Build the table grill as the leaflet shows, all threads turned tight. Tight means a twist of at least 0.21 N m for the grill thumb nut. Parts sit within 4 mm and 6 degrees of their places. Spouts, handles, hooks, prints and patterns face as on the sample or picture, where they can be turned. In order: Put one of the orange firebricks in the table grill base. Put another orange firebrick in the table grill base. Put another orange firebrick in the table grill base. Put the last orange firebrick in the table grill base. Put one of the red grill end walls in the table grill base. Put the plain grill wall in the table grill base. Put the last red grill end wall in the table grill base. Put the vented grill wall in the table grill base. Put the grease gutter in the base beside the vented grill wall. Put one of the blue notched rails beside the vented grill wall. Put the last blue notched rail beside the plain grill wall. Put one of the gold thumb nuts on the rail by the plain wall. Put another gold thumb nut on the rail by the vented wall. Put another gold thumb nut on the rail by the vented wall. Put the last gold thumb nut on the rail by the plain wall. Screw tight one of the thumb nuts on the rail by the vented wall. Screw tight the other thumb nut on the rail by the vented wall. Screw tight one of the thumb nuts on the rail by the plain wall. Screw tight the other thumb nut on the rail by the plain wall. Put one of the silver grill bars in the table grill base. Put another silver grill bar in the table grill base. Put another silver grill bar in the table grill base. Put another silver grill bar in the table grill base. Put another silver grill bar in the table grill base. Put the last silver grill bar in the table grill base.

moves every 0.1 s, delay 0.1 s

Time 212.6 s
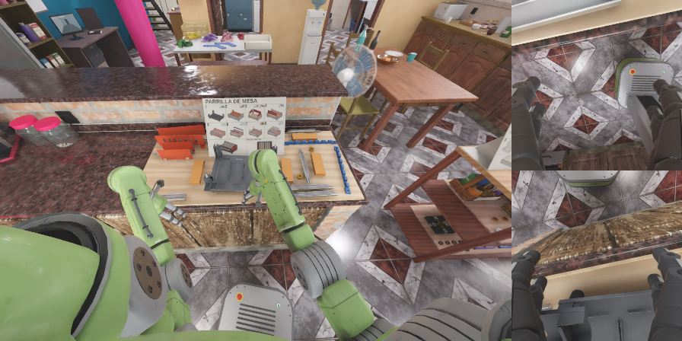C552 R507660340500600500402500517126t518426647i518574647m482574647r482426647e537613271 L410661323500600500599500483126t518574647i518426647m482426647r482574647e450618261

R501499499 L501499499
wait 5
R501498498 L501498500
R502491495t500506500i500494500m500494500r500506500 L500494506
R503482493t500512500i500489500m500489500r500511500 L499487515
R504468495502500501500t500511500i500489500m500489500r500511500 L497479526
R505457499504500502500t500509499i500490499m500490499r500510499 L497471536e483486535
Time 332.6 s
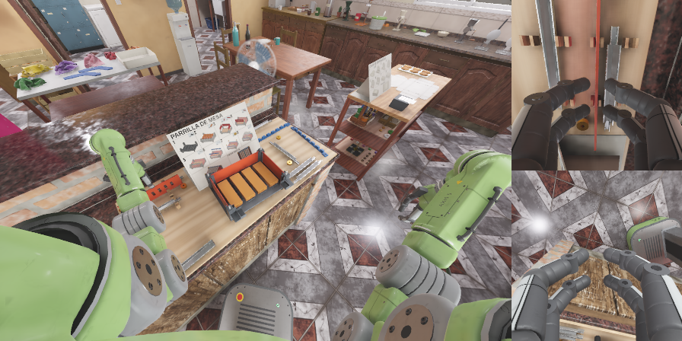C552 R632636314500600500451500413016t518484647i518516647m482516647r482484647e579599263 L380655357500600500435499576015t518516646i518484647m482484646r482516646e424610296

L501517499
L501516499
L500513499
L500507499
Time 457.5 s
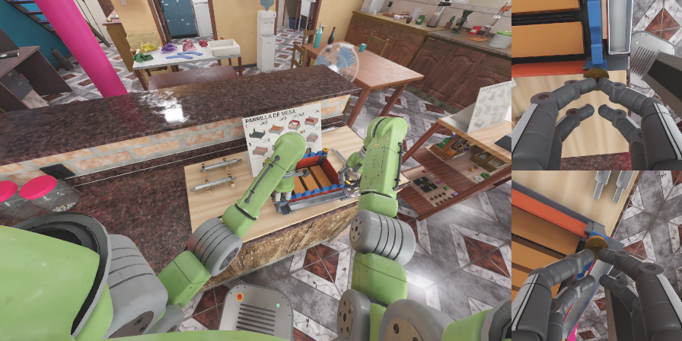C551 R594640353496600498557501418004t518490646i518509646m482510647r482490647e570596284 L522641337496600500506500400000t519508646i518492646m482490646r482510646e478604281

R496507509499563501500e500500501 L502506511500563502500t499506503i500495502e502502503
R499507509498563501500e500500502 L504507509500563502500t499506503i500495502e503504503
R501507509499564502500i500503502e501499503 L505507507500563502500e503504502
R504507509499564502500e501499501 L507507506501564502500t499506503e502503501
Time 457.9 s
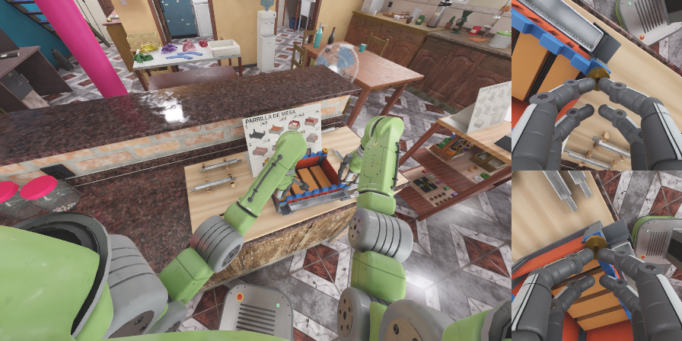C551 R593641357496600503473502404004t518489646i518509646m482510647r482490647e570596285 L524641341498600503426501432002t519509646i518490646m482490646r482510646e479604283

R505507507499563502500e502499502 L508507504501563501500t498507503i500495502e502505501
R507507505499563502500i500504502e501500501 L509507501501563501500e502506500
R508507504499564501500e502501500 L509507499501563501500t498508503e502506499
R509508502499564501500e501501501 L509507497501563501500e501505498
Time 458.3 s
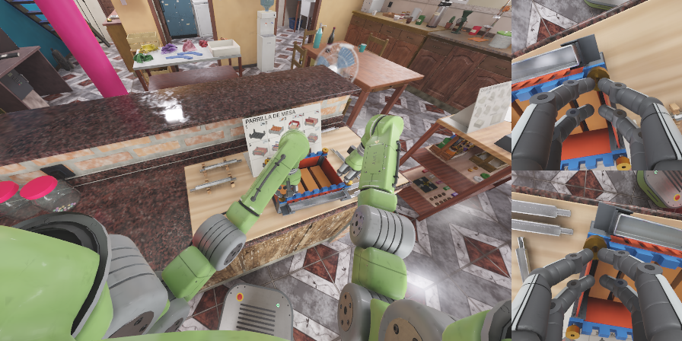C551 R596641360498600505413501450004t518489647i518509646m482510647r482490647e570595287 L527641342501600504400501504002t519508646i518490646m482490646r482510646e480604284

R509508499500563502500i500505502e501501500 L508507495501563500500t498509503i500495503e500506498
R509508496500563502500 L506507493501563500500i500494503e499507497
R508508494500564501500i500505502e502508499 L505507491501563499500e498507496
R507508492500564501500t501500501i500505502e500505498 L503507490500563500500t499509503e498505496
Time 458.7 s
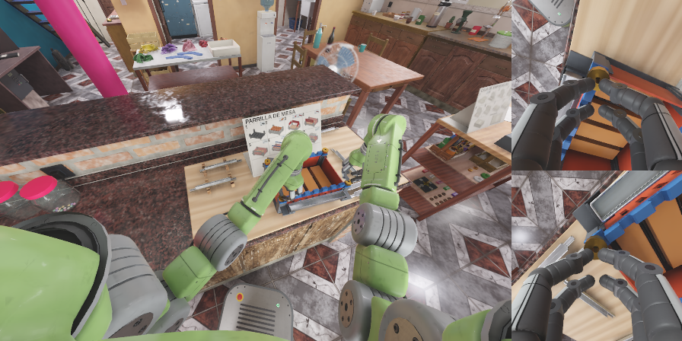C551 R601640360503600505411500546004t518490646i518510646m482510647r482490647e571594287 L531641339504600502449500586003t518510646i518490646m482490646r482510646e480603284

R505508491500564501500i500505502e500502496 L501508489500564500500e497505496
R503508489500563501500i500506502 L498508489500564499500t500508503e496505495
R501508489500563500500e499508497 L496507490499564499500e495505495
R498508489500563500500e498505497 L493508491499563499500i500493503e496506496
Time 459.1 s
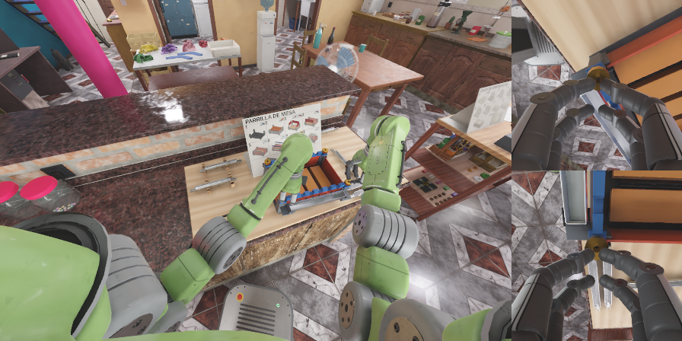C551 R604641357505600502470500595004t518491647i518510647m482510647r482490647e572595287 L531641335504600499524500597004t518511646i518490646m482490646r482510646e480604282

R496508490500563500500t501498501 L492508492499563500500e496505496
R494508490500563500500 L490508494499563500500
R492507492499562500500 L489508496498562500500
R492507494499552500500t500497501 L491507498498552500500t500508503i500492503
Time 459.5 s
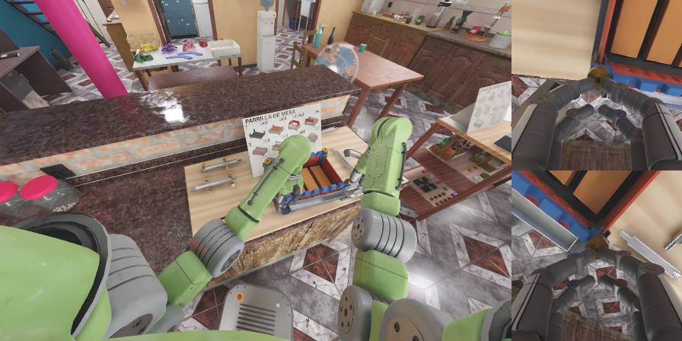C551 R603641352504600498564499577004t519491646i518511647m482510647r482490647e572597285 L528641332502600497595499532004t518511646i518491646m482490646r482510646e479604281

R494507496499538500500 L493507499498539501500
R496507498499522500500 L496507499498522501500
Lt500507503i500491503
Rt501497501 L499507499
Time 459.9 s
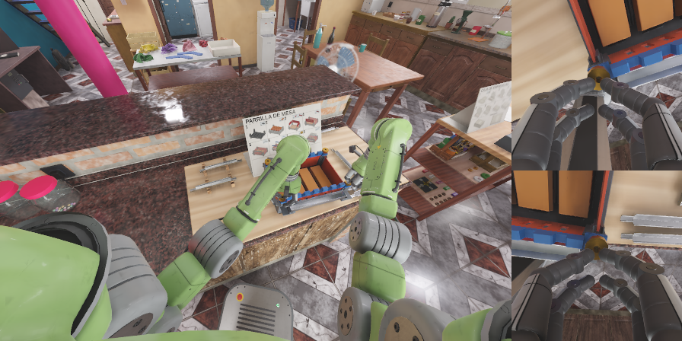C551 R601641351502600497591500541004t518490646i518511646m482510647r482490647e572600285 L526641332500600496599500487004t519511646i518490646m482490646r482510646e478605280

hold
R499506500i500505502 Lt499507503
R499501500 L499502499
R499496500498499500500t500497502 L499497499498499501500
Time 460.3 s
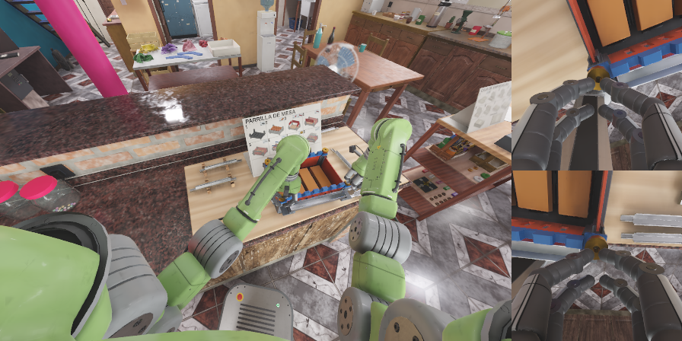C551 R601641351502600497591500541004t519490646i518510646m482510647r482490647e571600285 L526641332500600496599500487004t519511647i518490646m482490646r482510646e478605281

R501495501499488500500t500497502 L501496499498488500500
R502496502500474499500t499500500i500502501 L504497498499474500500i500502499
R504498502500458499500t500502499i500497499 L506499498500458500500t500496498i500506498
R504498505500446500500t500502499i500496499 L508499500500446500500t500494497i500506498e503499503
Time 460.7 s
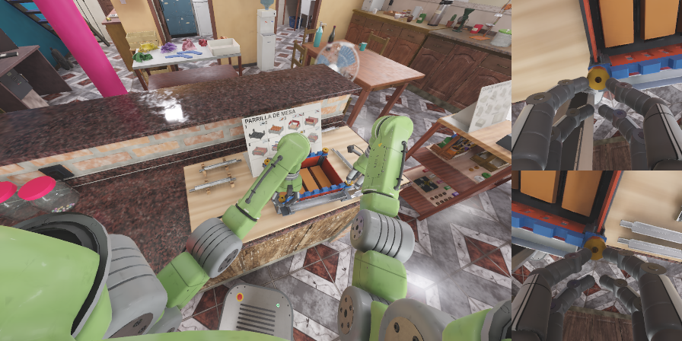C552 R601640350503600496578500563011t519488648i518515648m482510647r482490647e571598283 L526640331500600494599500512017t518517649i518484648m482490646r482510646e477601279

R503499507500440500500 L508499503500440500500e504502505
R501500510500439500500i500498499e500495502 L508499506500439500500t500497499i500502499e504502504
R499500511500439500500e500500503 L506500508500438500500e503501503
R498500510500439500500e501502505 L504501509500438500500e502500503
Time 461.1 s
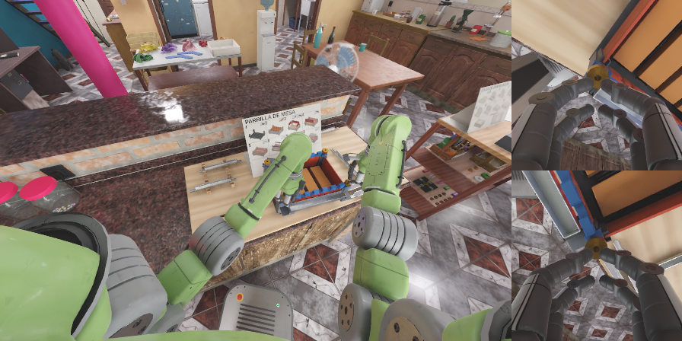C552 R603640355505600500504500600006t519489647i518511647m482510647r482490647e571595285 L531640333504600497556501583006t518511647i518489647m482490646r482510646e479601280

R495499508500438500500 L501500509501438500500e502501503
R493498507501438500500e499497501 L499499509501439500500e502500503
R490499505501439500500e500500501 L496499508500439500500e501500503
R489499503500439500500e499502503 L494500508500438500500e501501504
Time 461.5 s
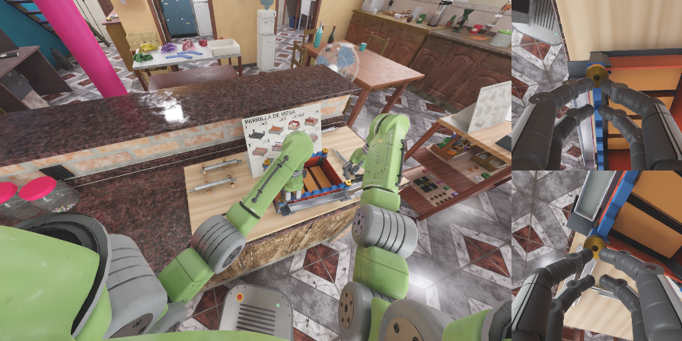C552 R601640358503600504424500566005t519489647i518510646m482510647r482490647e571594285 L531640337505600501470500595006t518511647i518489647m482490646r482510646e479601281

R489499502500438500500e500502503 L492500507500438500500e500501503
R489499500500438500500e500502502 L491500507500439500500e499500502
R488500497500438500500e499501502 L490499505500439500500e499500501
R489500495500439500500e499502500 L489499502501438500500e498500500
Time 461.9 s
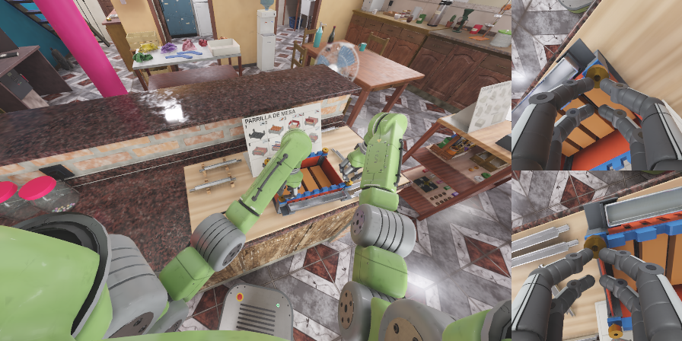C552 R598639360499600505400500494005t519489647i518510646m482510647r482490647e570595286 L529640340502600504412500547005t518511647i518489647m482490646r482510646e479601282

R490499493500438500500e500502501 L488499498501438500500e498500499
R491499491501438500500e500502501 L488499496500438500500e498500499
R493499489501438500500e499503499 L489500495500438500500e498499500
R496500488500438500500e500503499 L490500494500438500500e498499499
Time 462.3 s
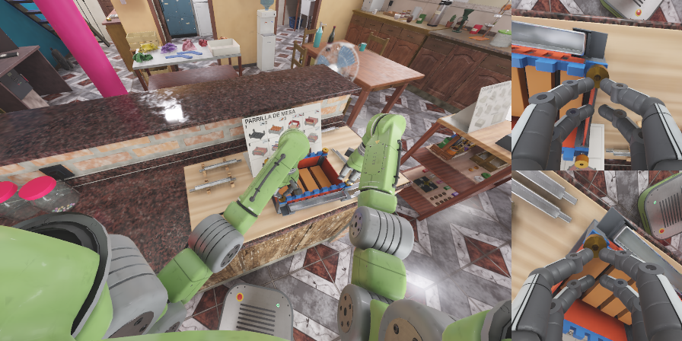C552 R594640357495600503442500419005t519489647i518510646m482510647r482490647e570596285 L524640341498600505408500461005t518511647i518489647m482490646r482510646e478601281

R499499488500438500500e500502501 L492500491500438500500e498500498
R501500489500438500500e501502500 L494499490500438500500e498499498
R503499490500438500500e501502500 L496499489500439500500e498498498
R504499490500438500500e501502501 L498499488500438500500e498499498
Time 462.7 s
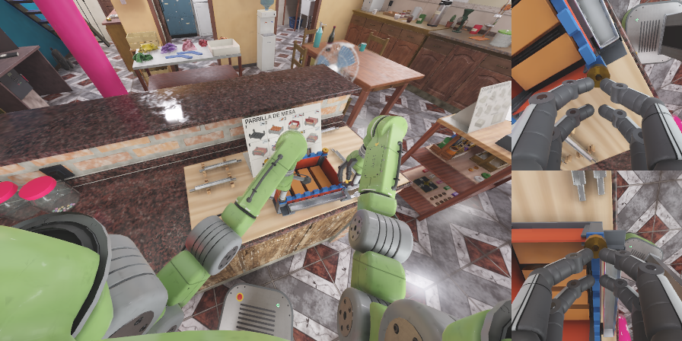C552 R593640352495600498537500407005t519489647i518510646m482510647r482490647e569597284 L521640337495600501483500401005t518511647i518489647m482490646r482510646e477601280

R506499491500438500500e501503501 L501500488500438500500e499498498
R508500493500440500500e501503501 L503500489500440500500e499497498
R507501496500450500500e502502501 L503502492500449500500e500499499
R505504497500464500500 L503504494500463500500e500502500
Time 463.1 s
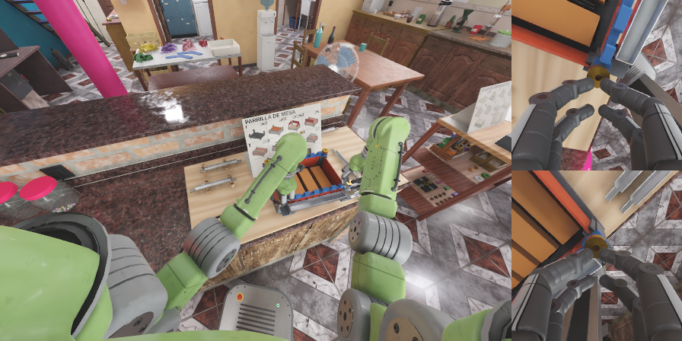C552 R597640349498600495595500468005t519489647i518510646m482510647r482490647e570599283 L522641333496600497564500423005t518511647i518489647m482490646r482510646e476600279

R503506498500480500500 L502506496500479500500
R500507499500494500500 L500507498500495500500
R497508499500511500500 L497507501500512500500t501500500
R495507500499526500500t499500500 L495507503499527500500
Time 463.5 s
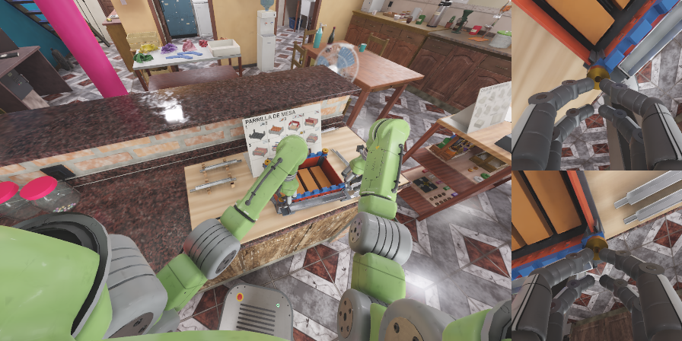C551 R598641350500600496600500491005t519490646i518511646m482510647r482490647e571599284 L523642332497600496580500440005t518510646i518489646m482490646r482510646e477601279

R493507502499543500500 L495507506499543501500i500501501
R491507504498556500500 L495507509499556501500t500501501
R491507505498562501500 L496507510499562502500
R493507507499563501500i500501501 L499507511500563502500
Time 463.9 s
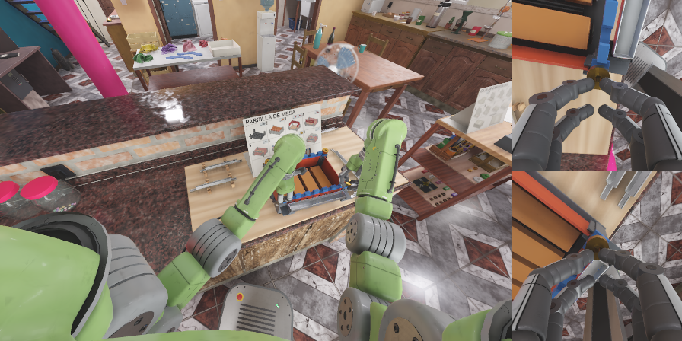C551 R595642352497600497574500433004t518490646i518510646m482510647r482490647e571603285 L522642336497600499528500404004t519510646i518490646m482490646r482510646e477604281

R495507508499563501500t501499501 L501507510500563502500
R497507509499563501500 L503507509500563502500e503506504
R500507509499564502500i500502502e501506504 L505507508500564502500t499501501e503502503
R502507509499564502500e502504501 L507507507500563502500i500499501e502499501
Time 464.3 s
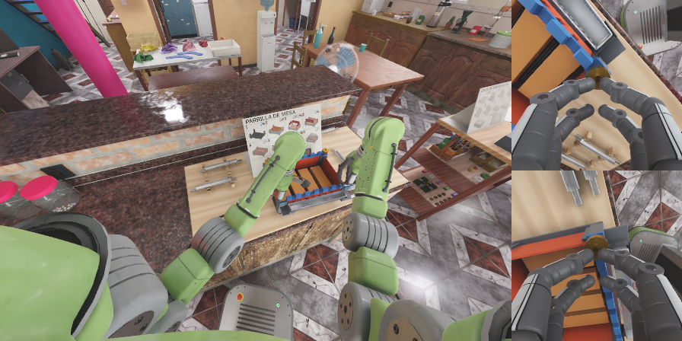C551 R593641356496600502495502400004t518490646i518509646m482510647r482490647e571606287 L523641340497600503443501418004t519510646i518490646m482490646r482510646e479606283

R504507508499564502500t501500501i500503502e501503502 L508508504500563502500e502498500
R506507507499563502500e501504502 L509508502501563502500e502500500
R507507505499563502500i500504502e502503500 L510508500501563501500t499502501e502504500
R508508503499564502500t500500501i500505502e502499502 L510508498501564501500e502507500
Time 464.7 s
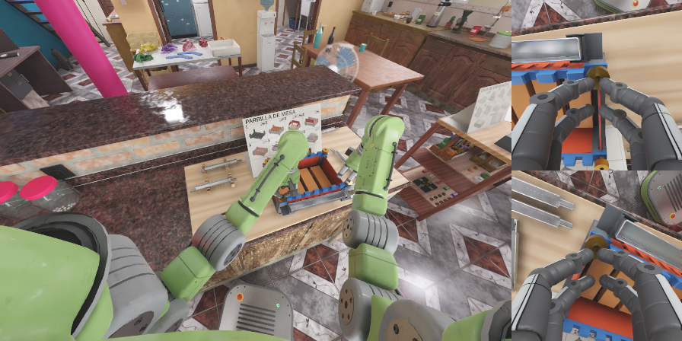C551 R595641360498600506419502441003t519489647i518508646m482510647r482490647e571607289 L527641342500600505400501492004t519510646i518490646m482490646r482510646e479604283

R509508501499563502500e502500500 L509508495501563501500e501507498
R509508498500563502500i500505502e502505500 L507508494501563501500t498502502e500505497
R508508496500564501500i500505502e502507499 L506508492501563500500e499504497
R507508494500564501500t501500501i500505502e501505498 L504508490500563500500i500498501e499506497
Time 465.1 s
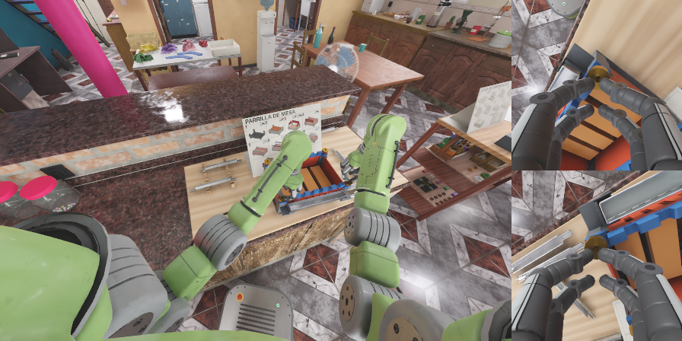C551 R600641361502600506403501526004t518490647i518509646m482510647r482490647e572605290 L530641340503600503431500573004t518510646i518490646m482490646r482510646e480604284

R506508492500564501500e501504497 L502508489500564500500e498507496
R504508491500563501500i500505502e500503496 L500508489500564499500e497507496
R502508490500563501500i500505502 L498508489500563499500t500503501e496506495
R500508489501563501500 L496508489499563499500e496505496
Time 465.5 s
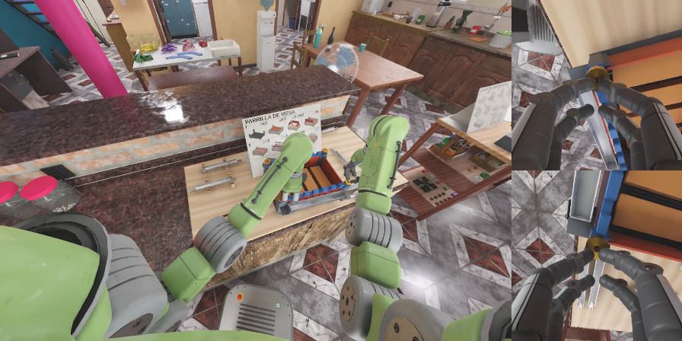C551 R603641358505600502459500591004t518490647i518510647m482510647r482490647e573605290 L531642336505600500514500599004t518509647i518489646m482490646r482510646e480605283

R498508489500564500500i500505502 L493508490499563500500t500504501e496505496
R496508490500564500500 L491508492499564500500t500504502i500498502e496504496
R493508491500563500500i500505502 L490508494498563500500i500498502
R492508492500561500500t501499500 L489508496498561500500
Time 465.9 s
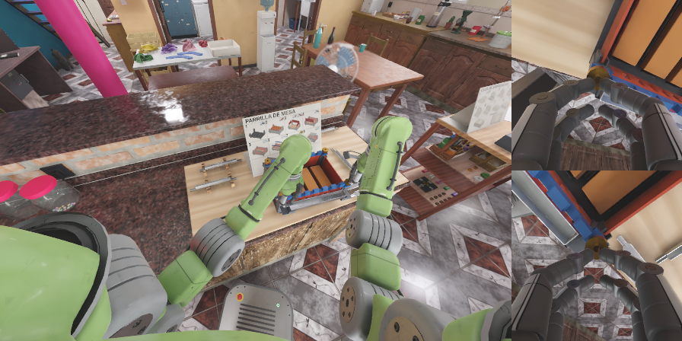C551 R603641353504600498546499589005t518490647i518510647m482510647r482490647e573607289 L529641333503600497586499552004t519510646i518490646m482490646r482510646e479604282

R492508494499551500500 L490508498498552500500i500497502
R493508496499538500500 L493508500498539501500
R496507498499522500500 L496508500498522501500
Ri500505502 Li500496502
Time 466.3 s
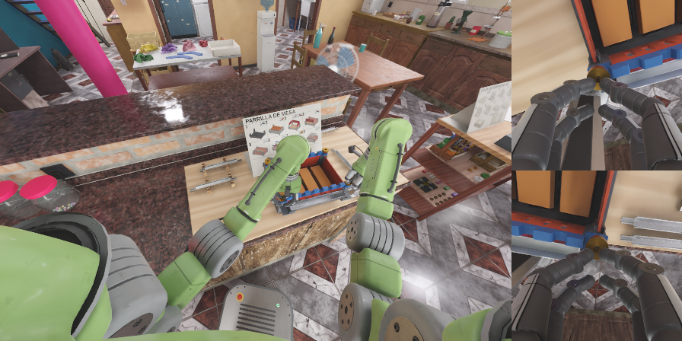C551 R601641351502600497588500547005t519490646i518511647m482510647r482490647e572605287 L526641332500600496600500493004t519510647i518491646m482490646r482510646e478605281

R499507500
Rt501498501
R499506500 L499507499
R499501500 L499502499
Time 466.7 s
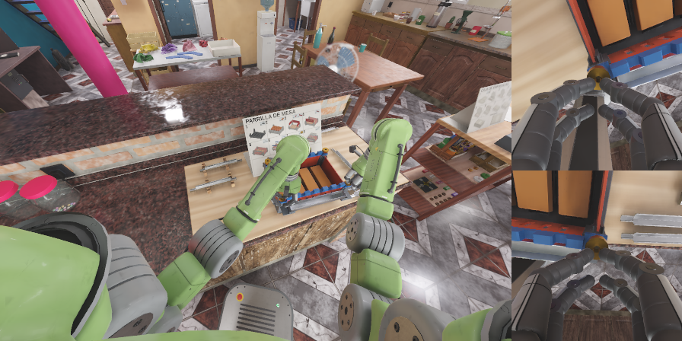C551 R601641351502600497591500541005t519490646i518511646m482510647r482490647e572605286 L526641332500600496599499487004t519510647i518491647m482490646r482510646e478605281

R499496500498499500500t500498501 L499497499498499501500i500495502
R501496501499488499500 L501496499499488500500t499503501
R502496502500475499500t499500500 L504497499500474500500
R503498503500458500500i500498499 L506499499500458500500t500498499i500502499
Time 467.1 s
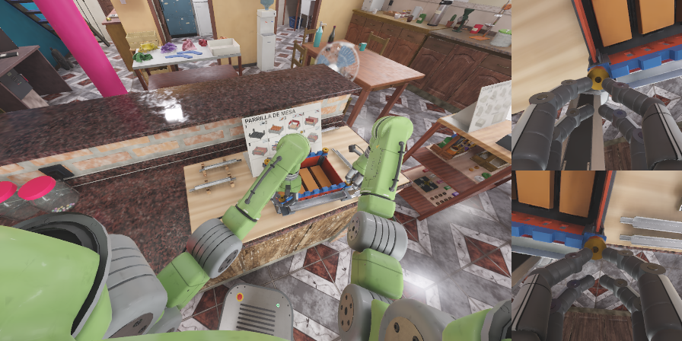C552 R601640350502600496588500547010t519488647i518514648m482510647r482490647e571603285 L526640331500600495600500494010t518513648i518487648m482490646r482510646e477602279

R504498505500446500500t499501499i500496498 L508499500500446500500e503496503
R504499507500440500500 L508499502500440500500e503500504
R502500509500439500500t500501500 L507499505500439500500i500502499e504502504
R499500510500439500500e500496502 L506500508500438499500e503502504
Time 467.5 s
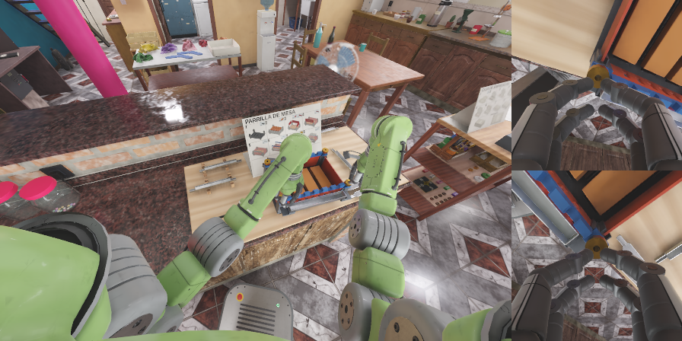C552 R603640353505600498525500597006t518489646i518512647m482510647r482490647e572601286 L530641332503600496572500569007t518511647i518489647m482490646r482510646e478602280

R497500510501439500500i500499500e500501503 L504501509500439499500e502501504
R495499509501438500500e500503502 L501500509500438500500e502501504
R492498507500438500500e500502502 L499499509500438500500e502499504
R490499505500438500500 L496499509500438500500e501500503
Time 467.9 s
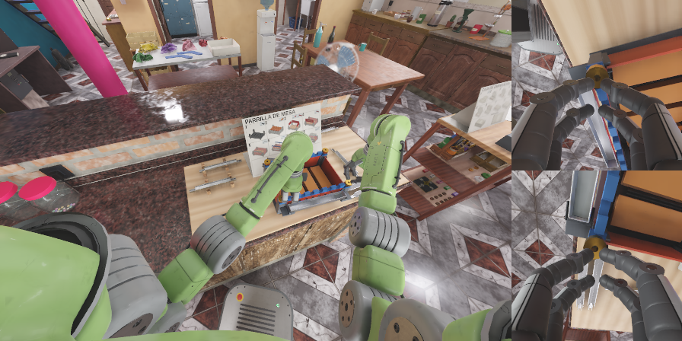C552 R602640358504600503441500581005t518490647i518511647m482510647r482490647e572599286 L531640336505600500492500600006t518511647i518489647m482490646r482510646e479601281

R490499504500439500500e499496501 L494499509500439500500e501500503
R489500502500439500500e500499502 L492500507500439500500e500500502
R488500500500439500500e499503502 L491500506500439500500e500500502
R488499497501438500500e499503502 L490499504500438500500e499500501
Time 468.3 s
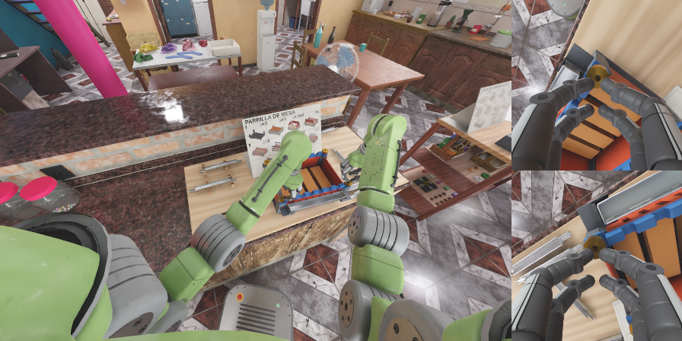C552 R598641360500600505400500505005t518490647i518511647m482510647r482490647e571599287 L529641340503600504418500557006t518511647i518489647m482490646r482510646e479602282

R489499495501438500500e499504500 L489500502500438500500e499500501
R490499492500438500500e499503500 L488500499500438500500e498500500
R491499491500438500500e499502501 L488500497500438500500e498501499
R493499490500438500500e500502501 L489499495500438500500e498501499
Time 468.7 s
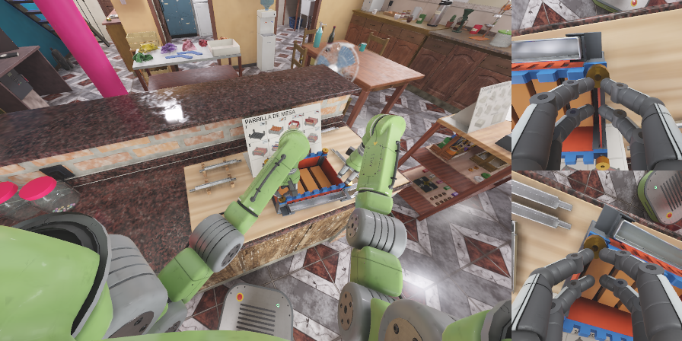C552 R594640358496600503433500426005t518490647i518511647m482510647r482490647e570601286 L525641341499600504404500471006t518511647i518489647m482490646r482510646e478601282

R496500488500438500500e500503501 L490499493500439500500e498500499
R499500488500438500500e500503500 L492499491500438500500e498499498
R501499488501438500500e501503500 L494500489500438501500e498498498
R503499489501438500500e501503499 L496500489500438500500e499498498
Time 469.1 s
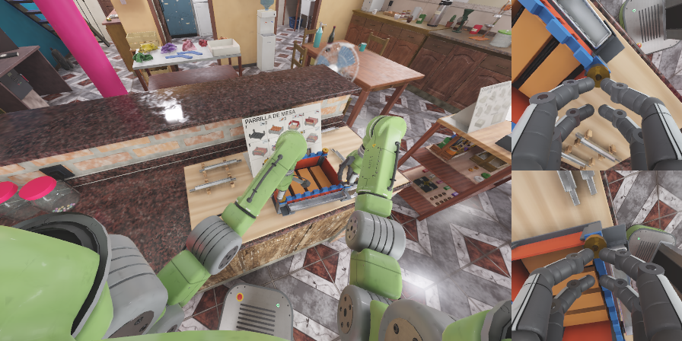C552 R593640353495600499516500401005t518490647i518511647m482510647r482490647e570602285 L522640338495600502462500407006t518511647i518489647m482490646r482510646e477601280

R505499490500438500500e501503500 L498500488500438500500e499498498
R506499492500438500500 L501500489500438500500
R507500494500440500500 L503499490500440500500e500497499
R507501496500450500500e500495499 L503502491500450500500e500503500
